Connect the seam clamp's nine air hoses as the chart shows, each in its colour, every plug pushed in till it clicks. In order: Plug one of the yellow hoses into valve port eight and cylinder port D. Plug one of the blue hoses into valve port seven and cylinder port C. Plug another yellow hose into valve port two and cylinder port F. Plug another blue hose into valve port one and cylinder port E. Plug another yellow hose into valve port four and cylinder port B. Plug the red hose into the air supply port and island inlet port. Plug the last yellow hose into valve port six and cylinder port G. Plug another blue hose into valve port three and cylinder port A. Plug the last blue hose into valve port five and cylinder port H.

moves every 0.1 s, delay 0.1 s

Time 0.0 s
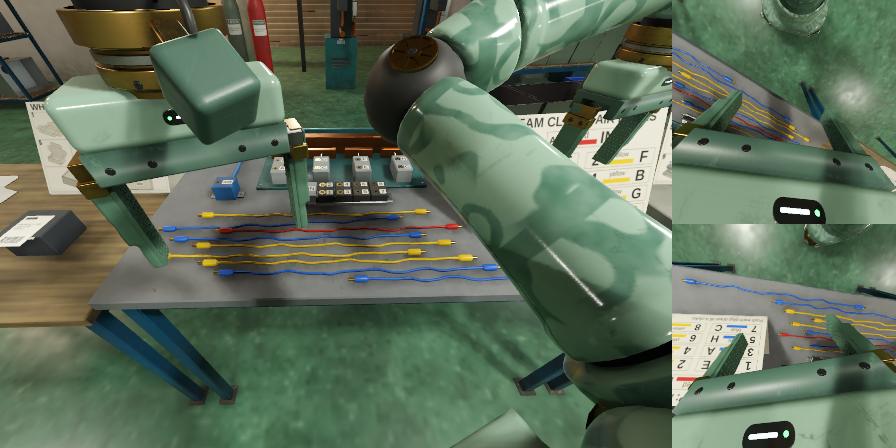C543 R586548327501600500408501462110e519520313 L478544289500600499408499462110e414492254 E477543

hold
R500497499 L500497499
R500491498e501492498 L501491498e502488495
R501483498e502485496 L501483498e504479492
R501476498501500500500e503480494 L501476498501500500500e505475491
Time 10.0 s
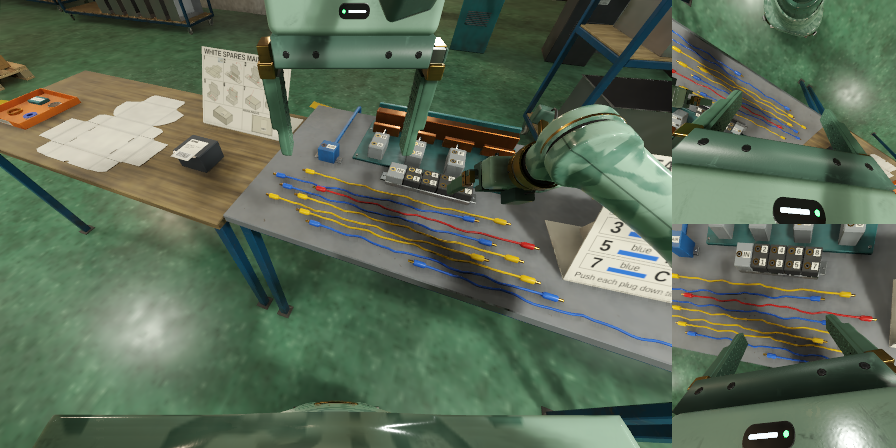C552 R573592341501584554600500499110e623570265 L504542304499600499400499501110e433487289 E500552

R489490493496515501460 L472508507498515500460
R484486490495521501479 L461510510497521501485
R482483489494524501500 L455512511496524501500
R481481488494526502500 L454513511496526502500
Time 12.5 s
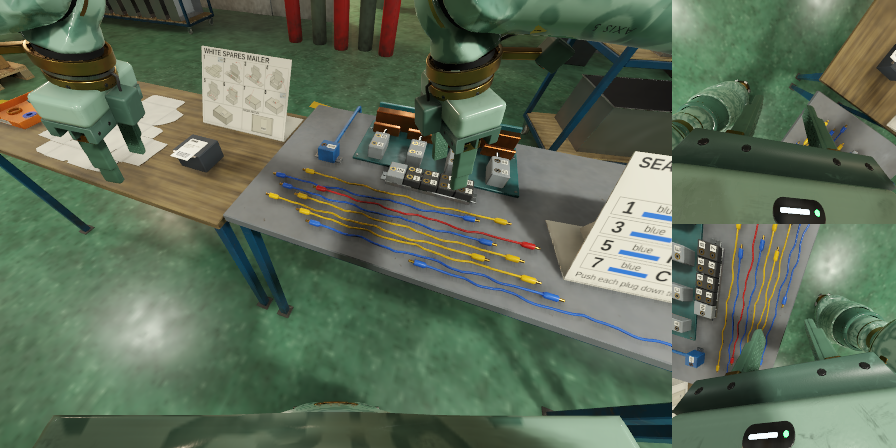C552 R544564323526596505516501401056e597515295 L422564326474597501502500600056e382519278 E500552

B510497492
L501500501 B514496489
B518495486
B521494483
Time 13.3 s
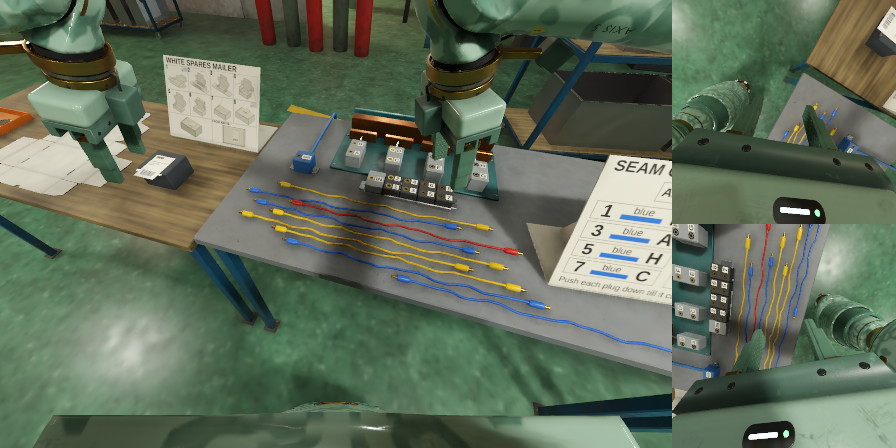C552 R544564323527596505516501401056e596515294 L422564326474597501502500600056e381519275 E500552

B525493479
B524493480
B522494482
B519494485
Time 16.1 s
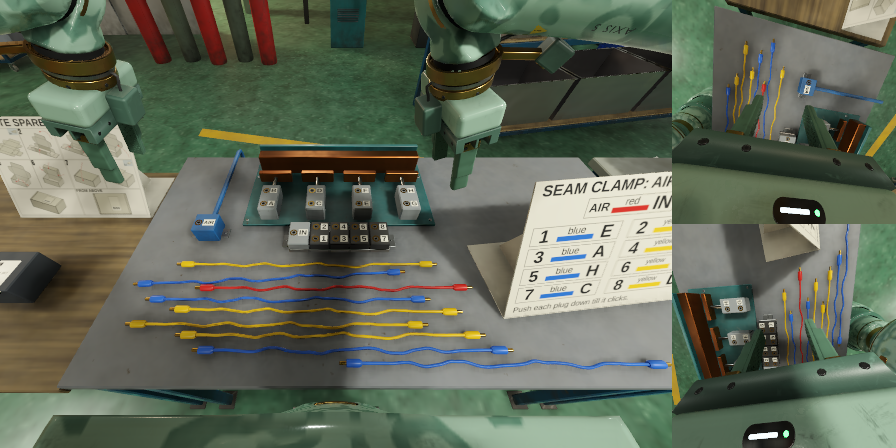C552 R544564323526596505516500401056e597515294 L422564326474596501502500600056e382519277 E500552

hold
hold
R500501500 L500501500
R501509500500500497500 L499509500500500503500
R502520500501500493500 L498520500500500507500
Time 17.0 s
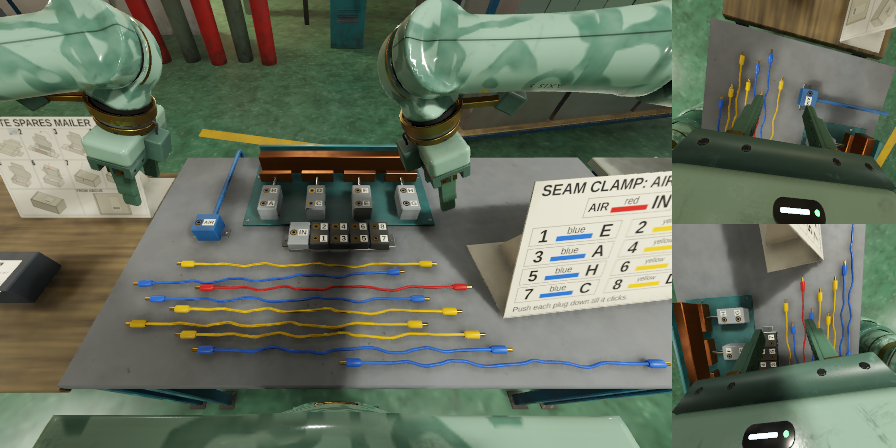C552 R545579324542590507516500401056e591520299 L420579326458591501502500600056e385524283 E500552

R504562503503500480500 L496562501501500521500
R503562502504500481500 L496562501500500520500e530536525
R503562502504500482500 L496561501500500519500e533542522
R503560502503500483500 L497560500501500517500
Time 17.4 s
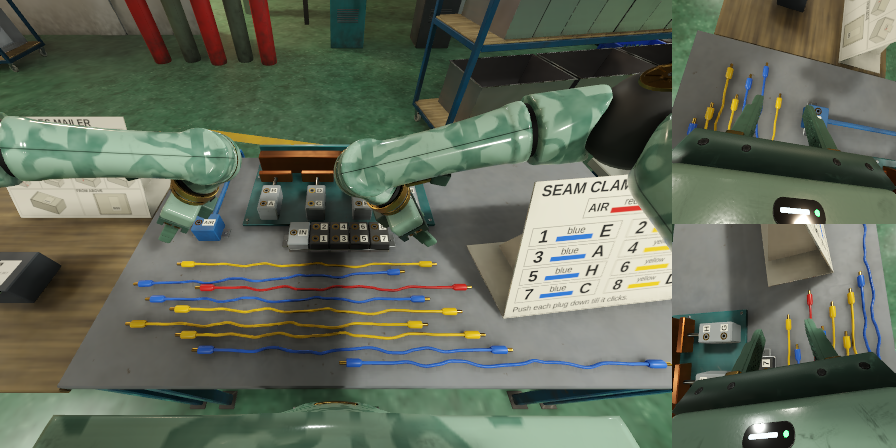C552 R547606325567574510516500401056e574536306 L418606327433574501502501600056e397537294 E500552

R502552501502500487500e471547496 L498553499501500513500
R501543500502499492500 L499543499501500508500
R501530499 L499530499501500504500
R501518499501500499500 L500518499500500502500
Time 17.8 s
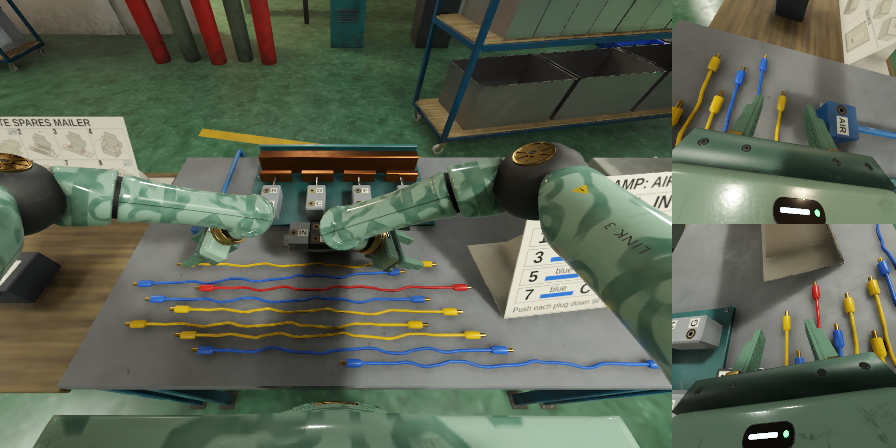C552 R548629326580558512516499401056e561555305 L417629327419559501501500600056e409554299 E500552

R500508499 L500508500
hold
hold
hold
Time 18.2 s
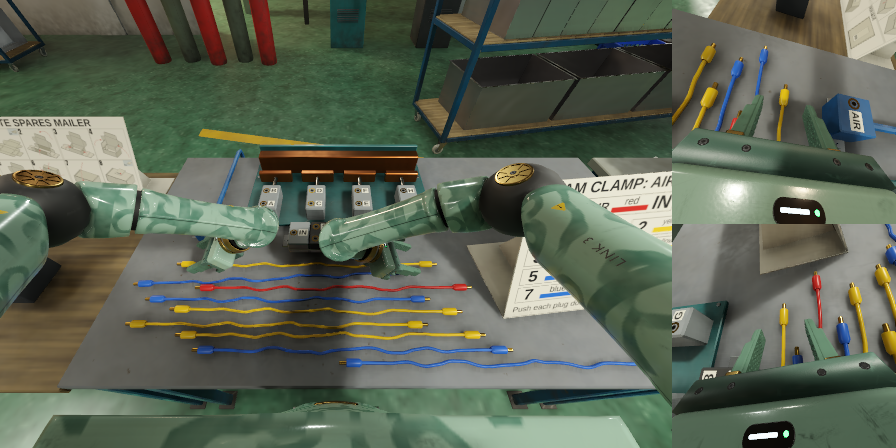C552 R548634325581557513516500401056e560560304 L417634327418557501501500600056e411558299 E500552

hold
R508502502500500500476 L493502501500501500473
R517504503 L485506501
R523507504 L480509501501501500500
R524509504 L479512501501501500500
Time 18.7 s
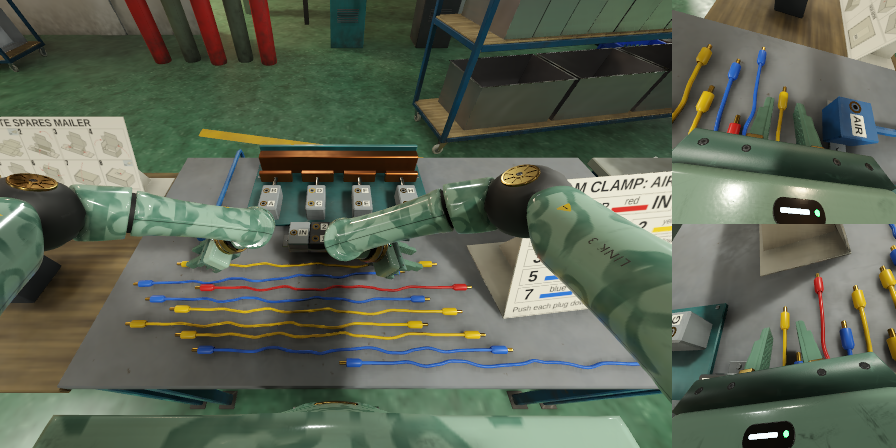C552 R551635326581558513516500401032e563560304 L414635327418557502502500600029e409559298 E500552

R517512503 L485514501
R509513501 L492514500
R504511500 L497510500
R502507500 L499506500
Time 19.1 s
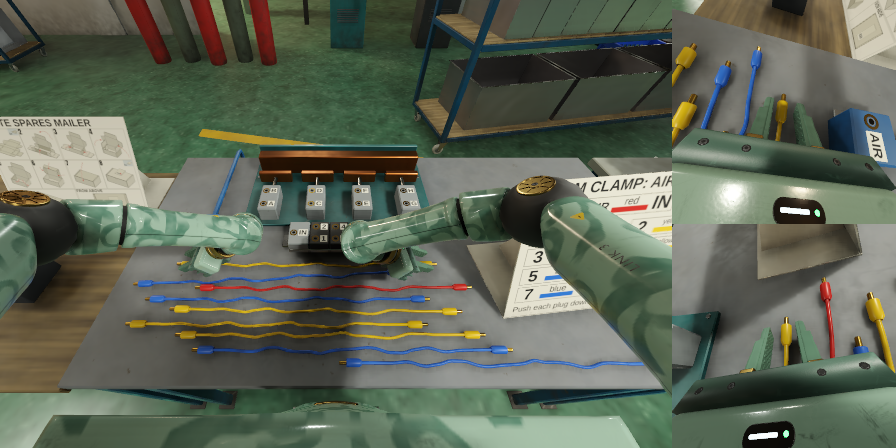C552 R558640328581558513516500401032e568564302 L408641328418557502503500600029e406563295 E500552

hold
L500502499
hold
hold
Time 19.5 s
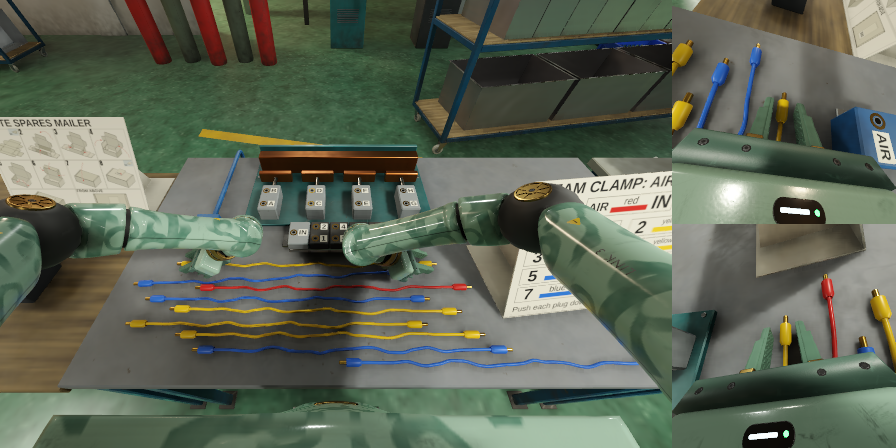C552 R559642328581557513516500401032e568566302 L407642328418557503503500600029e406564295 E500552

L501501499
L502501499
hold
L503501499
hold
L503502499
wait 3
R499499499
R498499499
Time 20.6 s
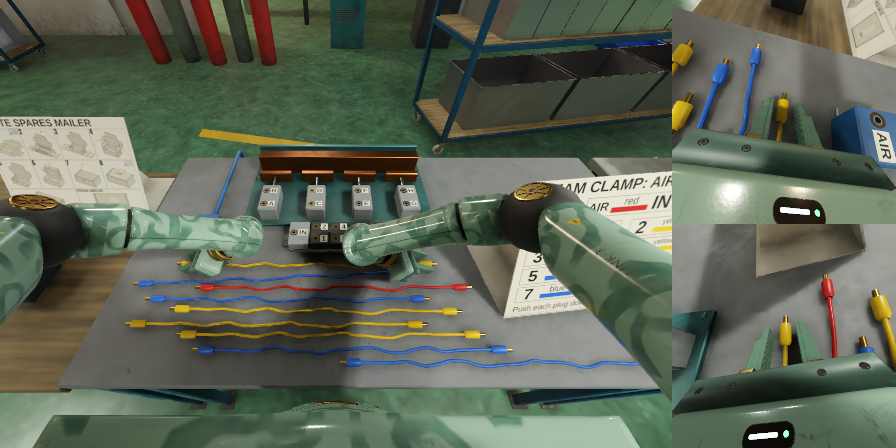C552 R559642328581557513516500401032e568566302 L408642328417556503504500600029e407564295 E500552

R498500500
hold
hold
hold
R500501500500500499468 L502501499500500498471
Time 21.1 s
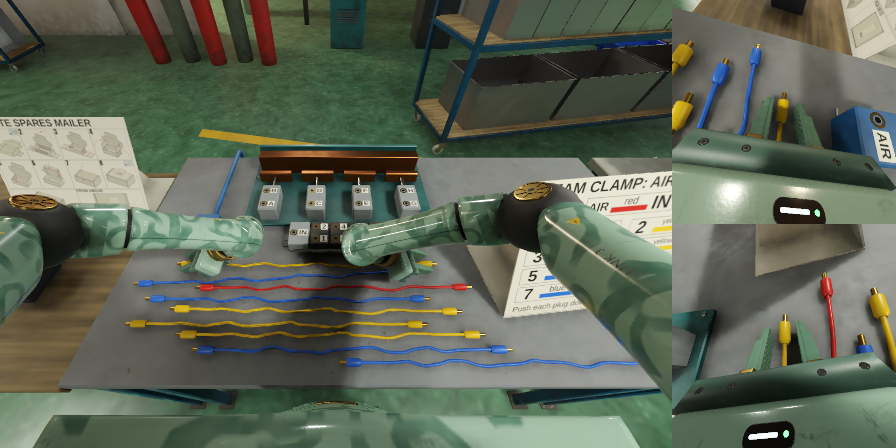C552 R558642328581558513516500401032e568565302 L408642328417556503504500600029e407564295 E500552

R499499500 L502498499
R499492500 L502491500
R498481500 L501481501
R495463499500500500500 L504463499
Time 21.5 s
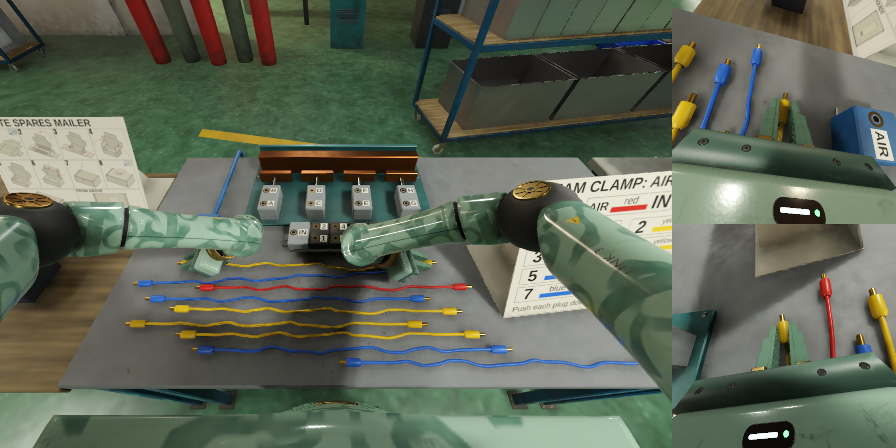C552 R558640327581557513515500401014e568564302 L408641328418557503504500600014e406563295 E500552

R492449498499501502500e506459510 L508448498501499498500
R487448498498505510500 L519445498500496491500
R482455498498509519500 L530450498499492483500
R479466499498511525500 L539462499500490477500
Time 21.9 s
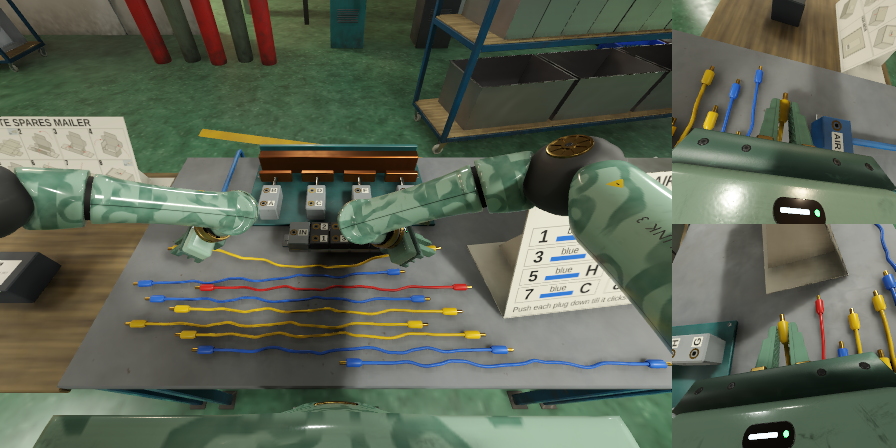C552 R556624327579560512515500401014e571549306 L411624327420560503503499600014e401548296 E500552

R478476499498512527500 L542475499501489473500
R477482500499512527500 L543484499502489472500e489497493
R477485501501512527500 L543488499504489472500e488503492
R477487501503512527500 L544489500505489472500e489506492
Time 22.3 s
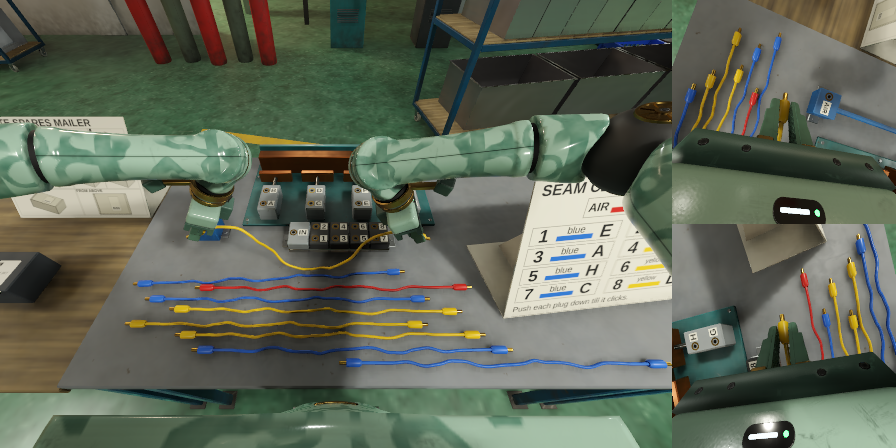C552 R545610327549587498496500400014e583542304 L429610327450586493486500599014e397540295 E500552

R478488501504512527500 L545488501506489472500
R478488502505512527500e528517486 L544487502507489472500
R478489502506511527500 L543487502509489473500
R478488503507511527500 L543487502510489473500
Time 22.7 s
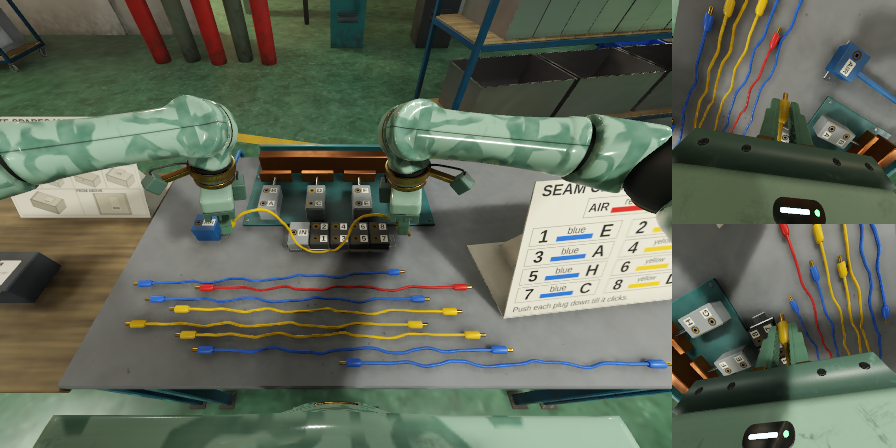C552 R535605327511599498478501402014e595546299 L448605327489599496470500595014e393543291 E500552

R478487504508512526500 L544486503511489473500
R478487504509512526500 L543485504512489473500
R479487504511511525500 L541484504512489475500
R482487504510510522500 L536485504512490478500
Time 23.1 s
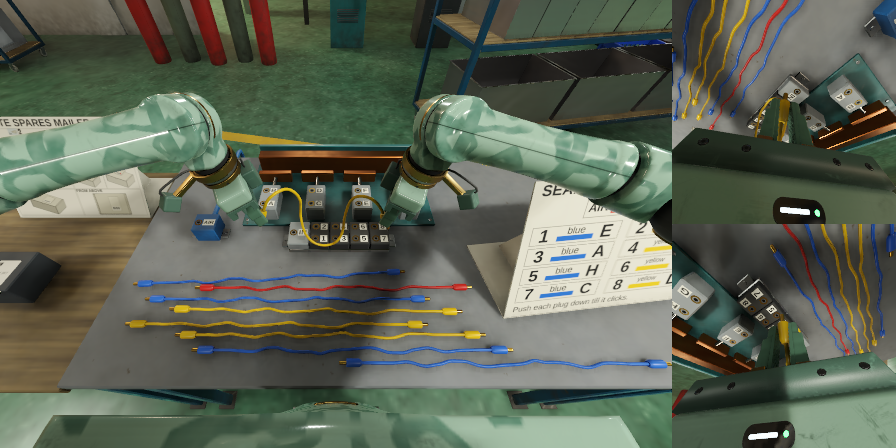C552 R525600329474596511462500408014e605553292 L466599329526596513455500589014e388548287 E500552

R486489504509508517500 L529488503511492482500
R490493502506505512500 L520492502508495487500
R494496501504503507500 L512495501504497492500
L506497500
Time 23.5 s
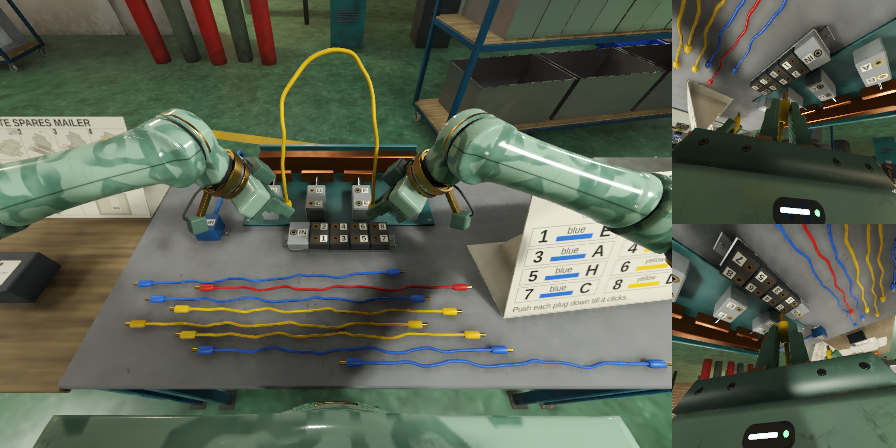C552 R519596330453584526451500413014e610560286 L479594330546583530444500583014e387554284 E500552

R499499500501501501500 L502499500501499499500
hold
hold
hold
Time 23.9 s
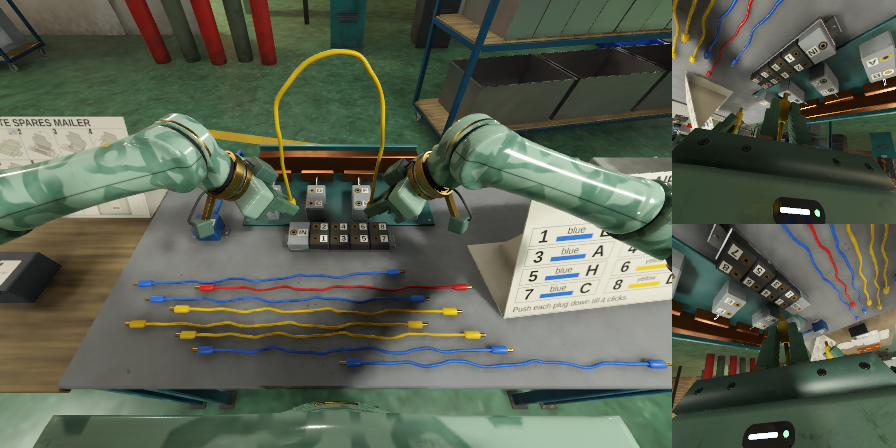C552 R518595330451582529449500414014e610561285 L481594330548581533443501582014e387555284 E500552

R501501500 L500500501
R505508505 L500502510500499500500
R510518511 L499505521500498500500
R516531520500499501500 L497508537500496500500
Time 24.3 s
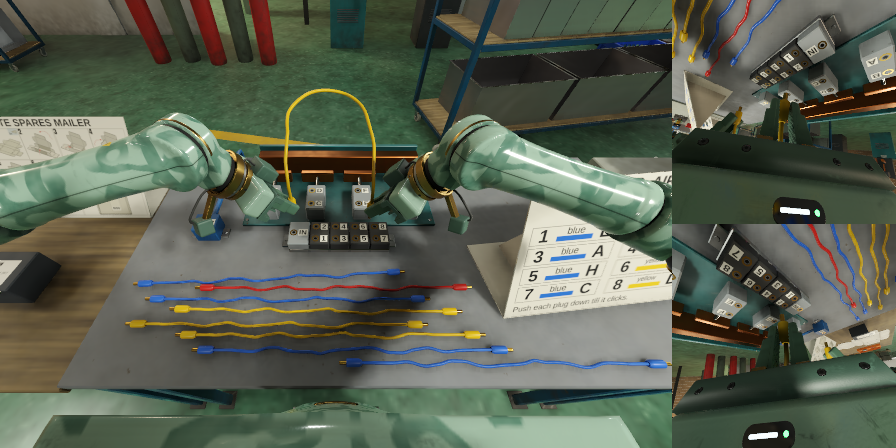C552 R519597331451582529449500414014e611561285 L481594332548581533443501582014e388555285 E500552

R519540527 L496511549500494501500
R516541530 L496513556501492501500
R510537529 L496514557501492500500
R505530523 L497517555501493500500
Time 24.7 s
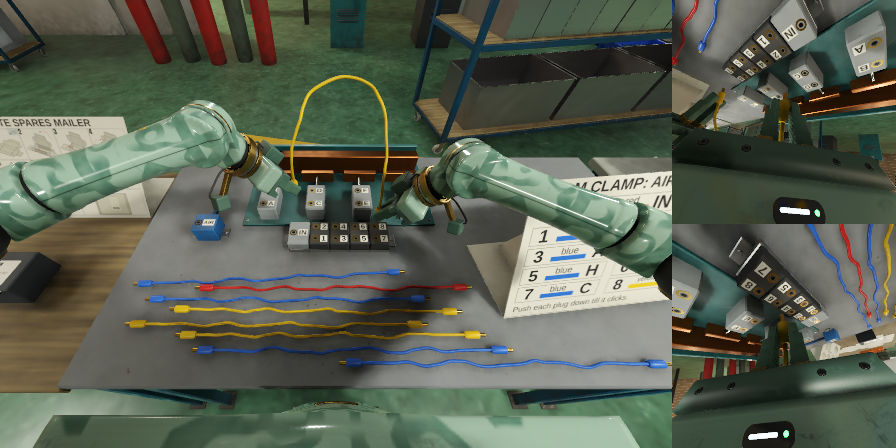C552 R526612342450582528451499413014e610568282 L479599351545582536436501577014e395557290 E500552

R503524517 L501521552501494500500
R501517509 L508526541501495501500
R501511503 L512530529
L512528518
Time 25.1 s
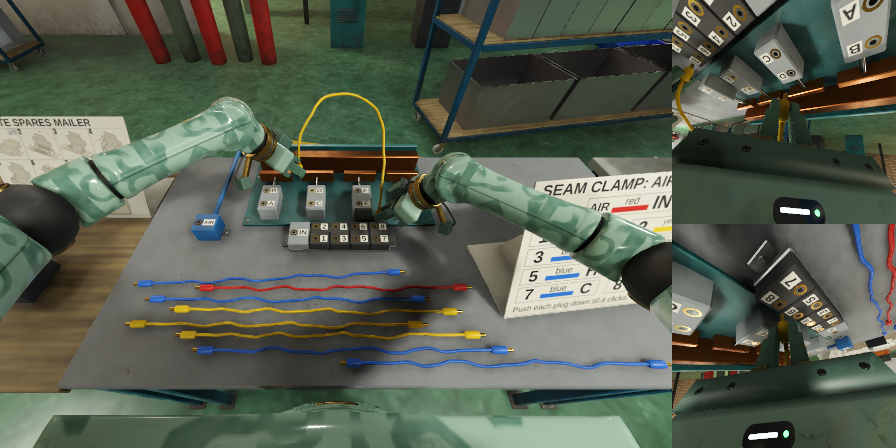C552 R527623349450582528450499413014e606573283 L480608373541582539430501572014e409561297 E500552

L510523511
L506517505
L502510502
L500505500
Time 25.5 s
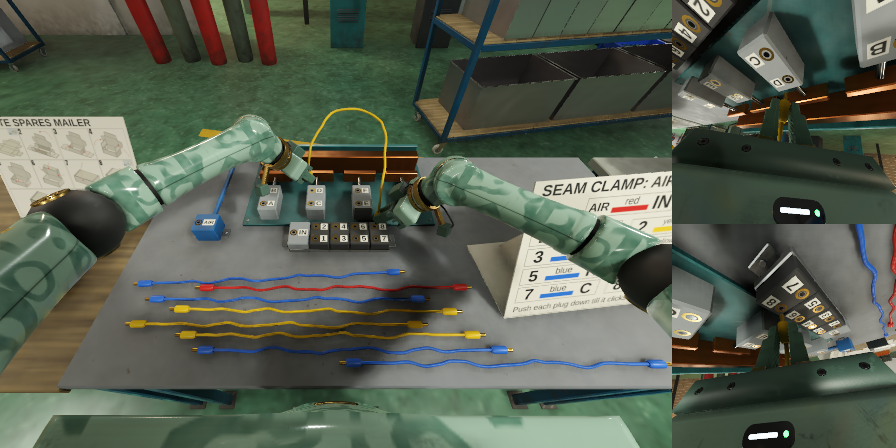C552 R527624349450582528450500413014e605573283 L484619379541582540430500571014e419566299 E500552

hold
hold
hold
R499500500 L500500499
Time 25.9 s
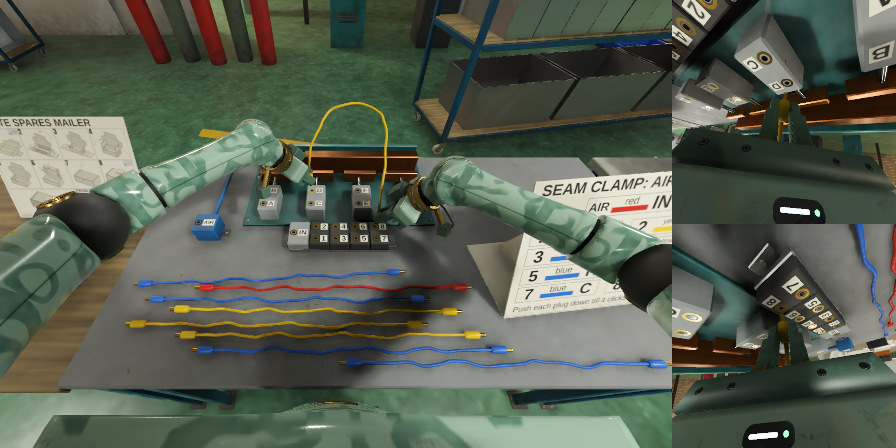C552 R527624350450582528450500413014e605573283 L484620379540582541430500571014e419567299 E500552

R498502500 L501502500
R498503500 L501504500
R499503500 L501505500
R500503499 L500505500
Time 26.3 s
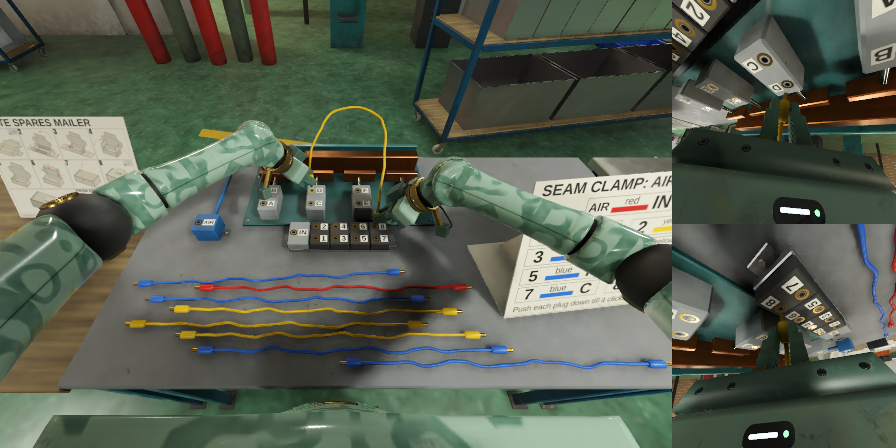C552 R527625350450582528450500413014e605574283 L485621379541582540430500571014e420567299 E500552

R500504499 L500505500
R500505499 L501505499
R499505500 L501505499
R499505500 L500505499
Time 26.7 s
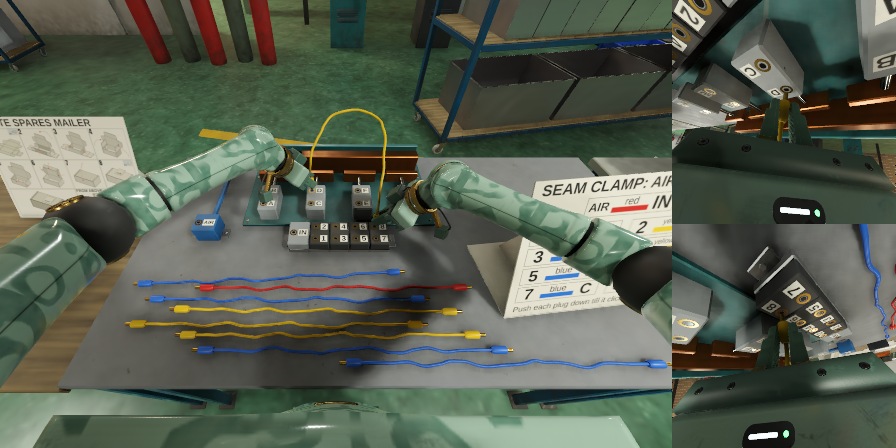C552 R527627350450582528450500413014e604575283 L485624379541582541430500571014e420568298 E500552

R500505499 L499505500
R501505499 L500505500
R501507499 L500505499
R501508499 L500507499
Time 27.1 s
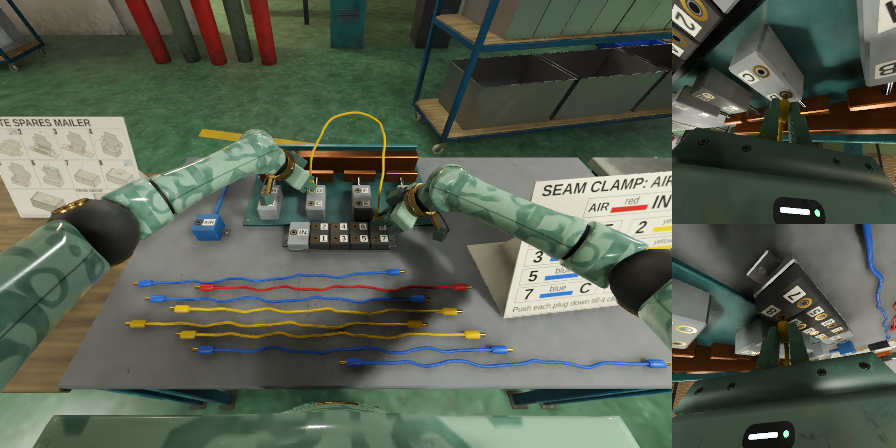C552 R526629350450581529450500413014e604576282 L485626379541582541430500571014e421569298 E500552

R500509499 L500508499
R501509499 L500509499
R501511499 L500509499
R501513499 L500511499
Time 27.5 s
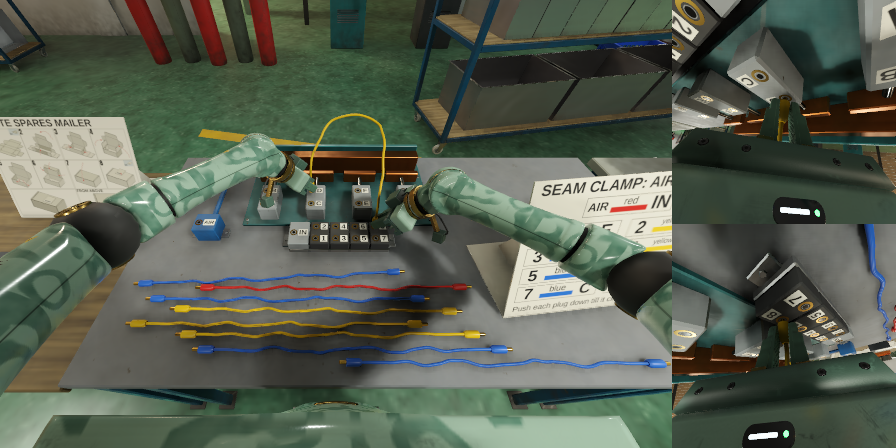C552 R526630350449581529450500413014e604577282 L485627380541581542430499571014e421570298 E500552

R501514499 L500513499
R501515499 L499515499
R501515499 L499516499
R501517499 L500515499
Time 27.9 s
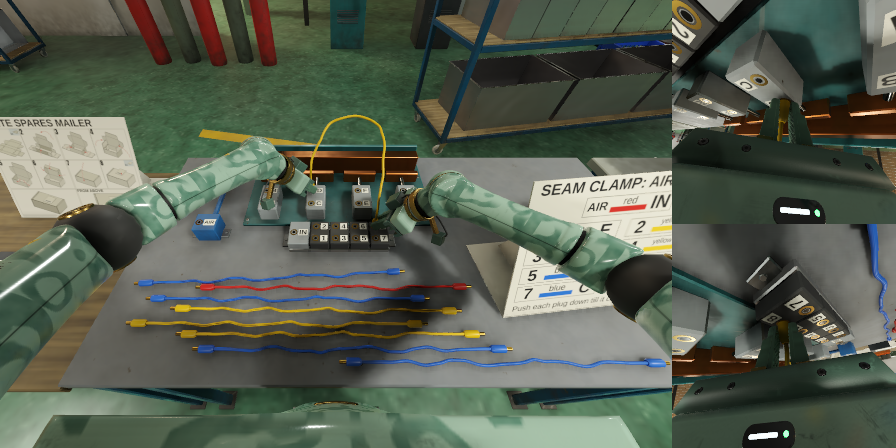C552 R526631351448580530450500413014e603578282 L485629380541581542430499571014e422571298 E500552

R500501501499500499500 L500501501499500501500
R500501501498500498500
hold
hold
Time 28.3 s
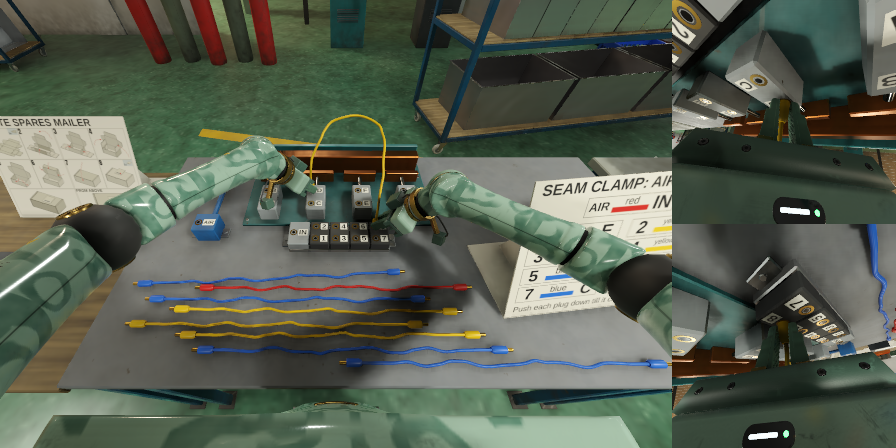C552 R526631350449581529450499413014e604577281 L485628379541581541430500571014e421571297 E500552

hold
R501501500500500500500
hold
hold
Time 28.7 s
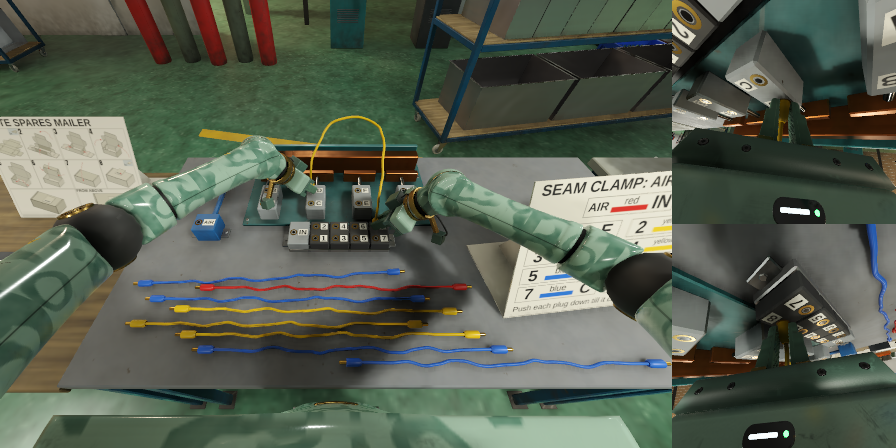C552 R526631350449581529450500413014e604577282 L485628379541581541430499571014e422571298 E500552

hold
L500500500
hold
hold
hold
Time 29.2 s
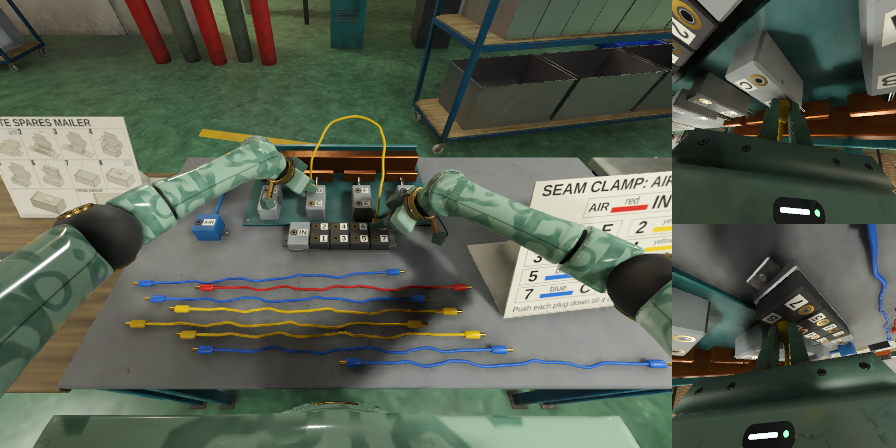C552 R527631350449581529450500413014e604577282 L485628379541581541430499571014e422571298 E500552

R500501500500500499513 L500500500500500500513
hold
hold
hold
hold
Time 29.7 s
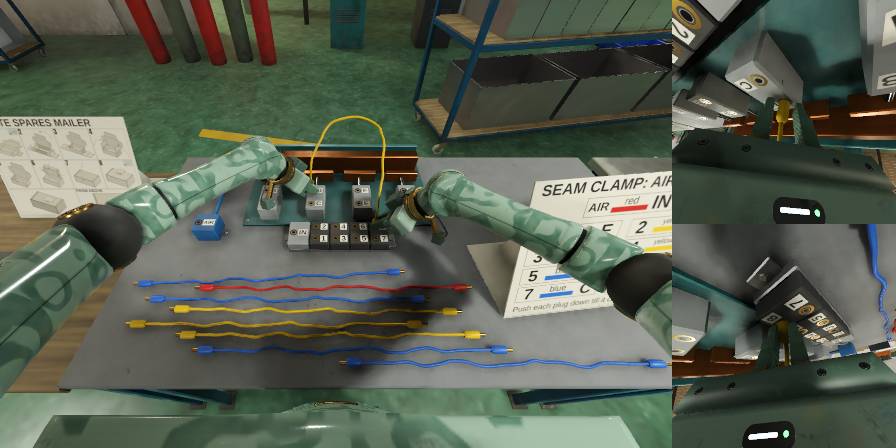C552 R526631350449581529450500413014e603577282 L485628379541581541430499571027e422571298 E500552

hold
R501499499 L499498499
R506493496499500499500 L495493494499500500500
R511484491 L490485489
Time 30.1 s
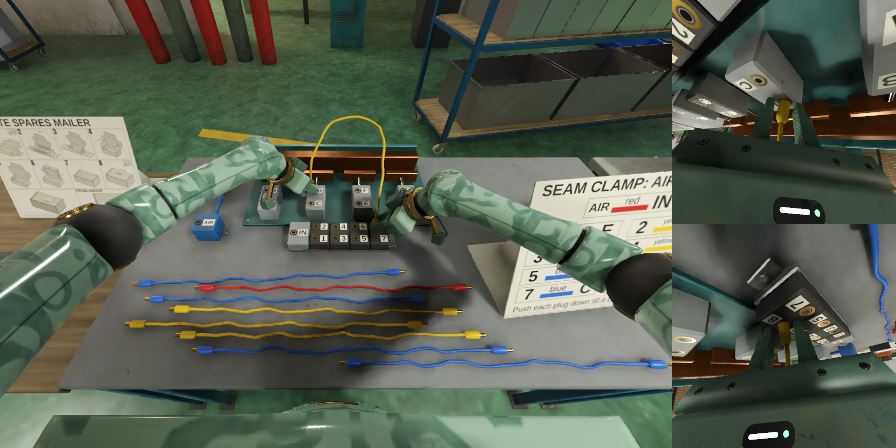C552 R527632350449581529450500413027e603577281 L485628379541581541430499571027e421571297 E500552

R512469483 L484469483
R510458475499499498500 L477456478499501501500
R502460470496496492500 L470454472495503505500
R495470470492493486500 L463463467490505509500
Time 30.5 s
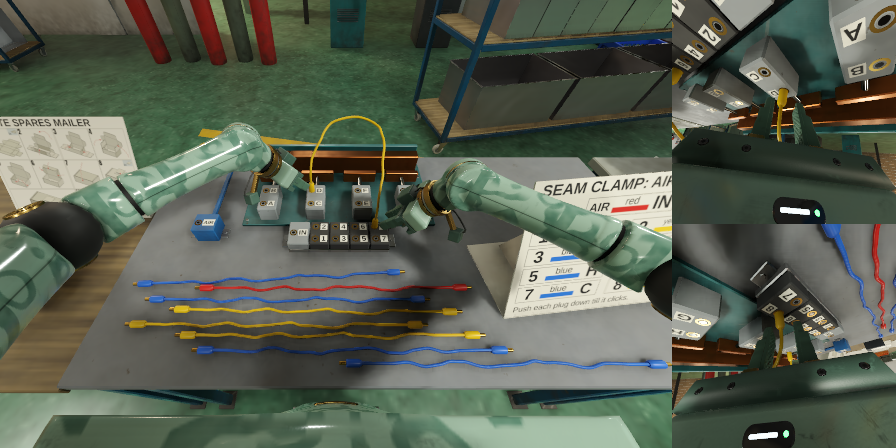C552 R531620343451583528450500413027e611571279 L478616373540582540430500571027e409566295 E500552

R493482475489490481500 L458481465486509514500
R494491480489489478500 L456499464484512518500
R496496484490488476500 L455508464484512520500
R497498485491488476500 L454510463484512521500
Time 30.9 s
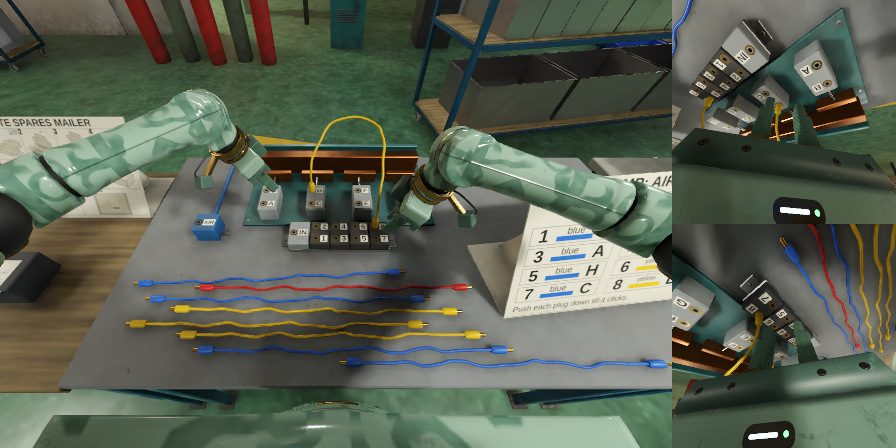C552 R530611332471595512462500408027e607561288 L461607358527594522438500579027e398556292 E500552

R497499486492488475500 L454510464485512522500
R498499487493488475500 L454510465486512523500
R498499489494488475500 L453509466487512524500
R498500490495489475500 L453508466487513524500
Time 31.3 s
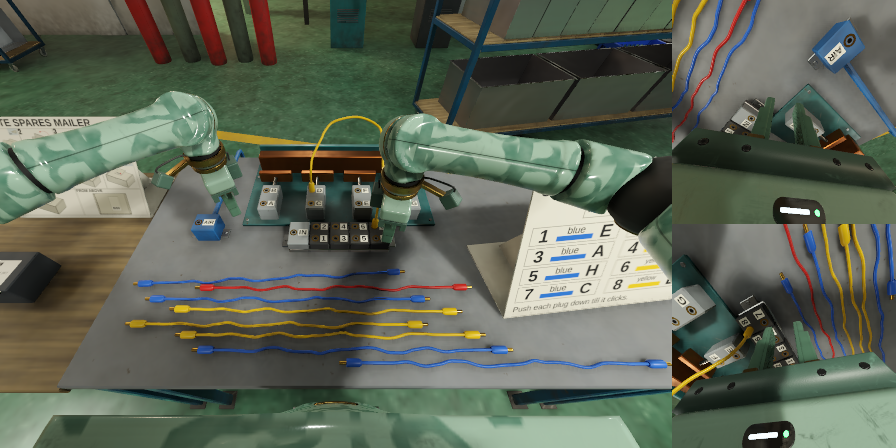C552 R529611327506600498478500402027e592551299 L441612343498600499453500588027e393551290 E500552

R498501490497489475500 L453508466489512524500
R498503490498488475529 L452508467490512525529
R498506491499488475500 L453507468491512526500
R499510492500488475500 L454507469493512526500
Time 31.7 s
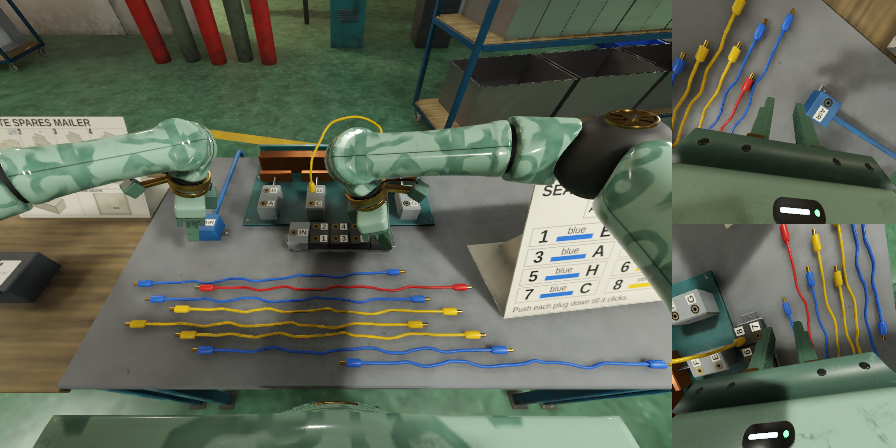C552 R528611323542591497495499400036e573543306 L421615329463592488470500595042e389548288 E500552

R499518493501489475500 L456510471494512526500
R499527494502489476500 L460515474495512525500
R499534496503491481500 L473524483496510521500
R500535498503493486500e471535489 L485530491498507517500
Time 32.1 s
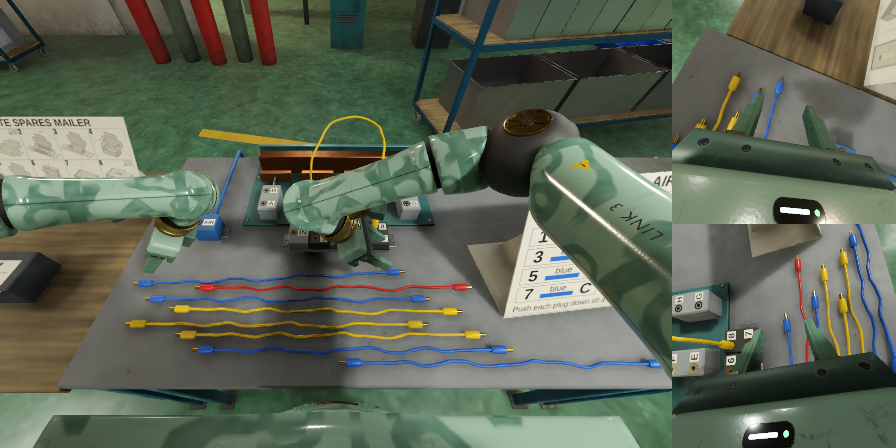C552 R528619320572569508512499401056e551545306 L402620317430571491488500599056e387548285 E500552

R501528499502495491500 L494525497499505511500
R500518499501497495500 L499516499499503506500
R500508498 L500508499
hold
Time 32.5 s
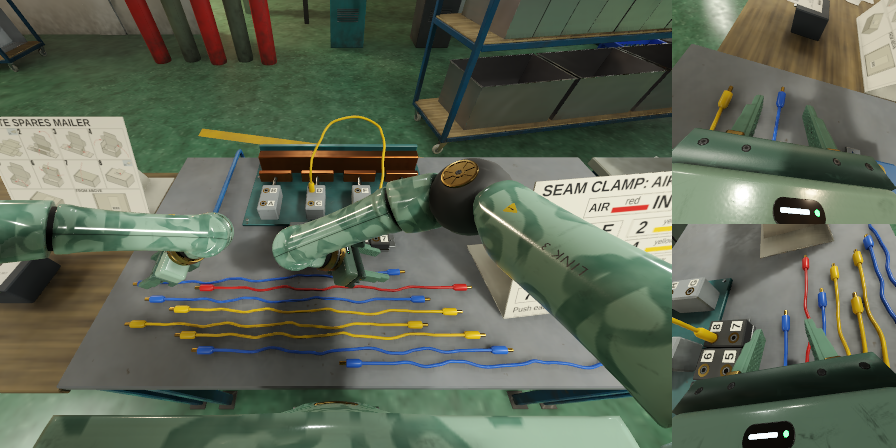C552 R528631320581557515519499402056e541557302 L398630315418557495495501600056e392556288 E500552

hold
hold
R505503501500502501473 L495503499501500500473
R511506502500505501500 L489506499
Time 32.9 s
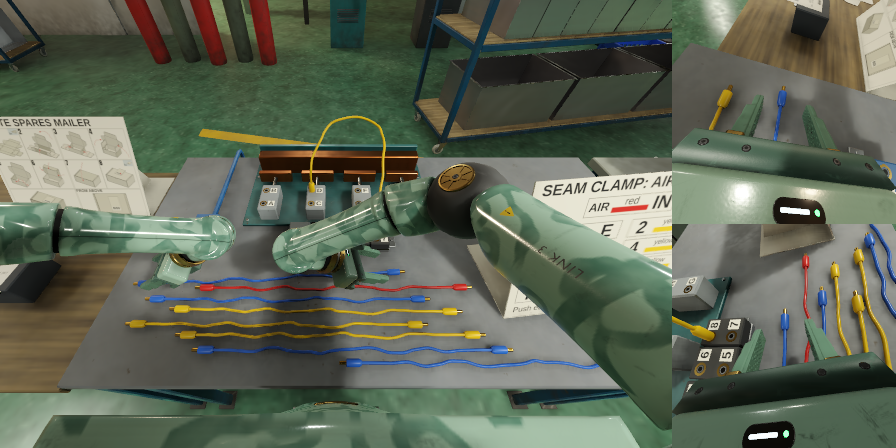C552 R528631320581557516520499402056e541557302 L398631315418557496496501600056e392556288 E500552

R516509503500507500500 L484509499501501500500
R518510504501508500500 L482511499
R516512503501507501500 L484514498
R513514502500506501500 L487515499
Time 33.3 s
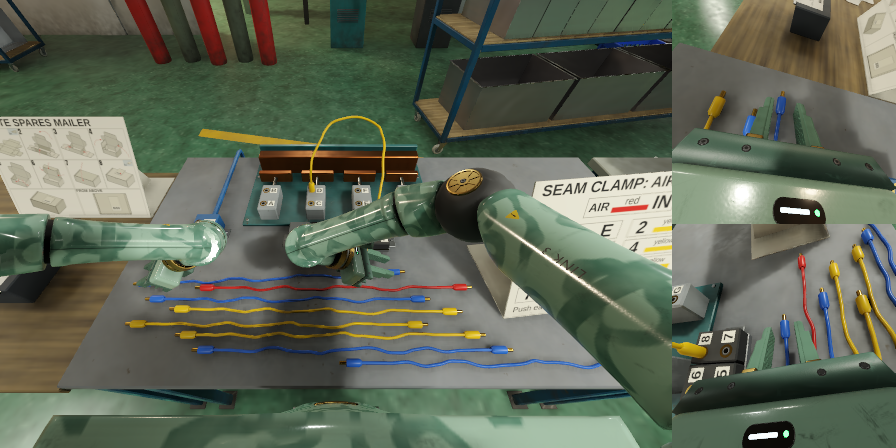C552 R534635321582557508510500401029e545560302 L392635315418557497496500600029e389559284 E500552

R508513501 L492514499
R504511500 L496512499
R502508500 L499508500
R501505500 L500504500
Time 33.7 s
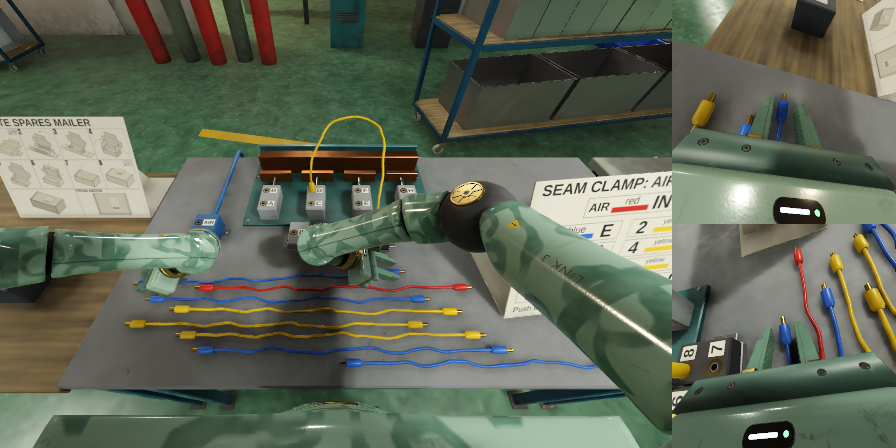C552 R538641322582557504505500400029e547565301 L388641314418557497496500600029e388563282 E500552

R500502500 L500501500
hold
hold
L500501500
L500502500
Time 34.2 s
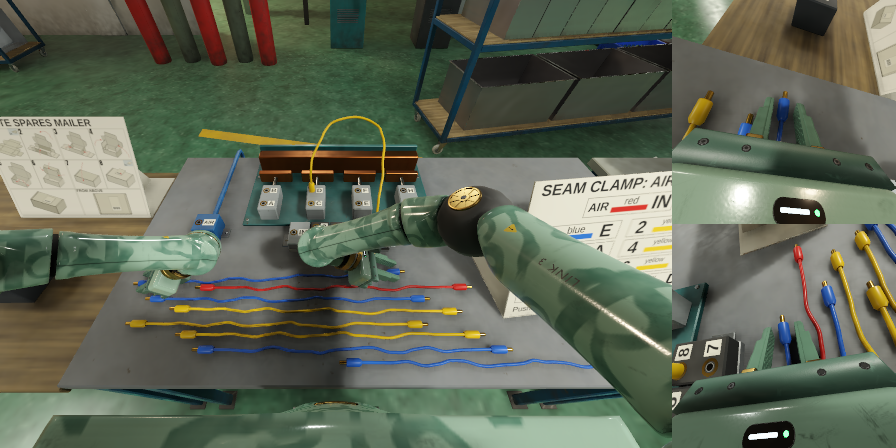C552 R538641322582557504505499400029e547566301 L387642315418557497497500600029e389563282 E500552

R500500500500500500500 L500500500
hold
hold
hold
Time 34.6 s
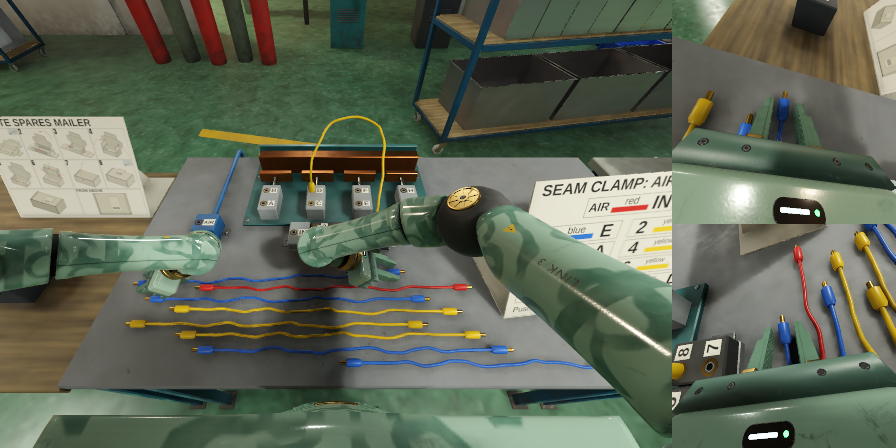C552 R538641322582557504505499400029e546566300 L387642314418557497497500600029e389563282 E500552

hold
hold
R500500500500500500471 L500500500501500500471
hold
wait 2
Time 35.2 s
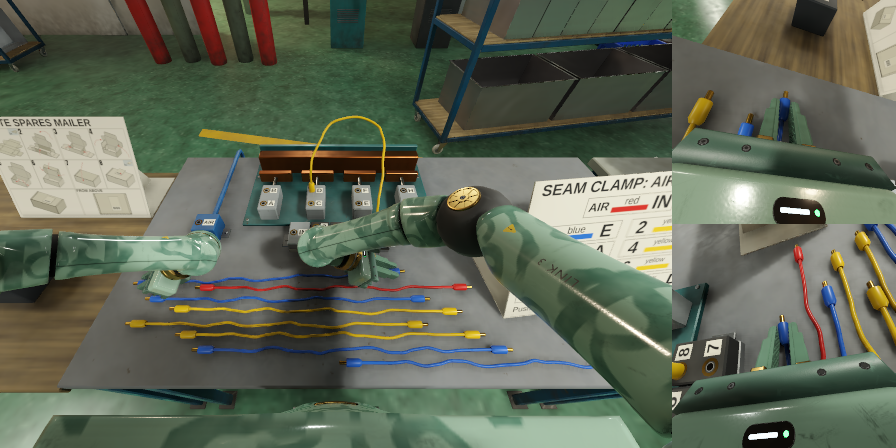C552 R538641322582557504505499400015e546566300 L387642314418557497497499600014e389563282 E500552

L500499500
R499493500 L501493500
R498484500 L502484500
R497467500 L503468499
R496452499500501501500 L506452499500500499500
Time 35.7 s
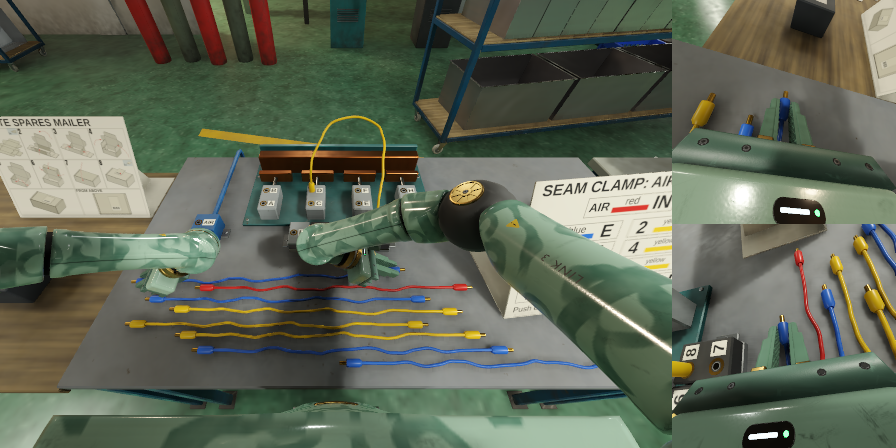C552 R538638322582557504505499400014e547563301 L388639314418557498497499600014e388561282 E500552

R498448500500504509500 L514445505500499494500
R501452501499507518500 L523445512500498488500
R504462502500509524500e556470505 L534454519500497481500
R506473503501510526500 L542466524501496475500
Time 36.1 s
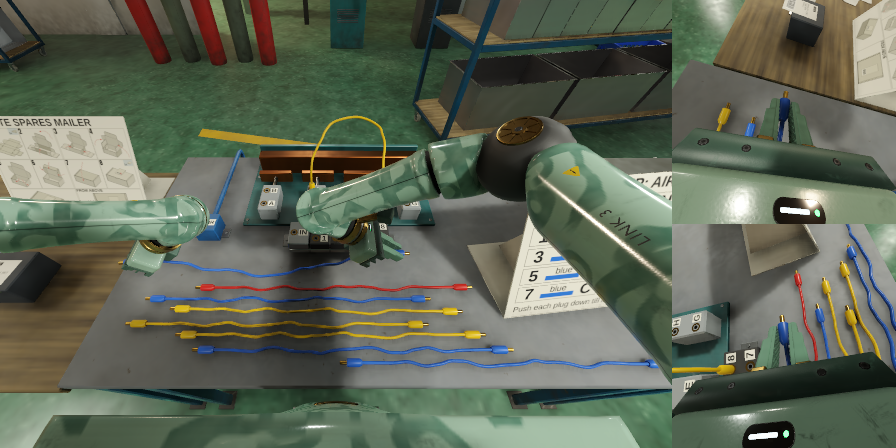C552 R537618322574568501501500400014e557543307 L394618317424565497496499600014e383548281 E500552

R506481504502510527500 L544476527502496473500
R505485504502510527500 L544481529503497472500
R506487505504510527500 L545482529504497471500
R506487505505510527500 L545482529504496471500
